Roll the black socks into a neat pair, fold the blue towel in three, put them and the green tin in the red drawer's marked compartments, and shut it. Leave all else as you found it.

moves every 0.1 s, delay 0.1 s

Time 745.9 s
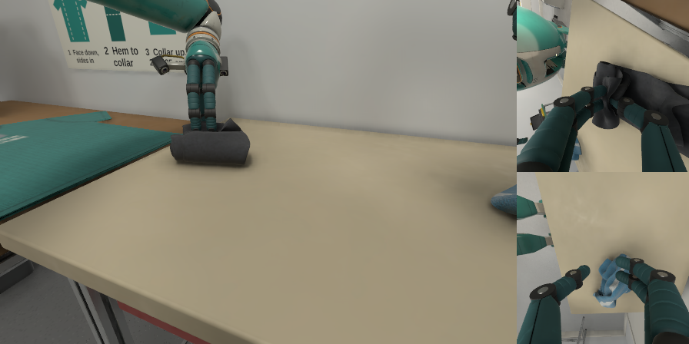C525 R549497295500600500538500593036t500473646i512526646m488526647e611452256 L479527346510566426492575566003t500518645i512497647m488497647e437475326 E522526

L500500500500500500500
hold
hold
Lt500490497i500506497m500508496
Lt500498499i500494499m500496498
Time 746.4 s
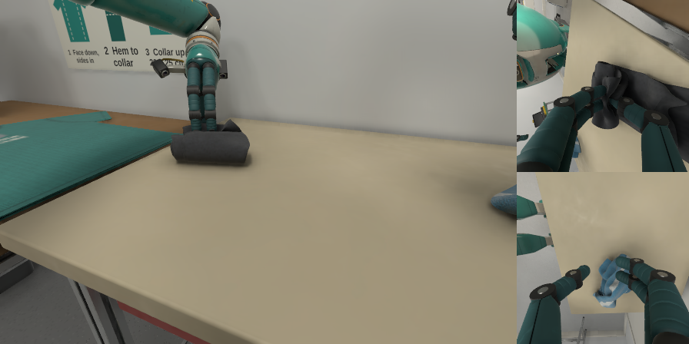C525 R549497295500600500538500593036t500473646i512526646m488526647e611452256 L479528347510566425492575565003t500518645i512497647m488497647e438475326 E522526

Lt500508500i500480500m500481499
Lt500513501i500479500m500476499
Lt500514501i500478500m500477500
Lt500508501i500487500m500487500
Lt500502500i500494500m500495500
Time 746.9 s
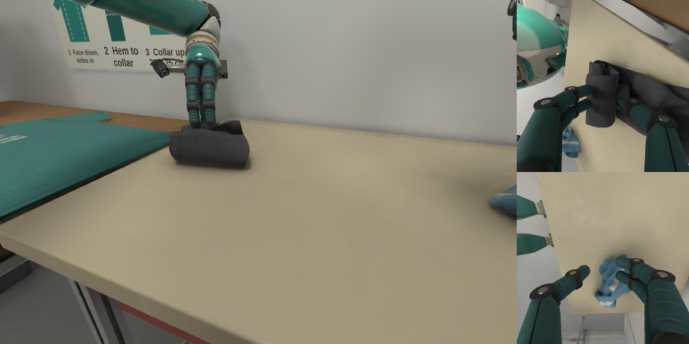C525 R549497295500600500538500593036t500473646i512526646m488526647e611452256 L479528347510566425491575565038t500529645i512475646m488473646e438475326 E522526

hold
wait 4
L500499502502501500500
L500496505505502501500
L499491507509504501500
L499486507513507501500
